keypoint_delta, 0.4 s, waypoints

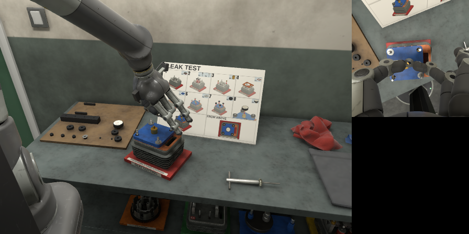R -57 437 740, 20 95 26, 79 0 -61, 13, tips 0 -22 158, 30 101 174, 0 15 160, -30 101 173. Base. Camera 622, 0 52 86, 100 0 0

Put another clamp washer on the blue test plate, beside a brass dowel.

R529530494511500492491500507t500503498i500500500m500497498r500500500 B500500501
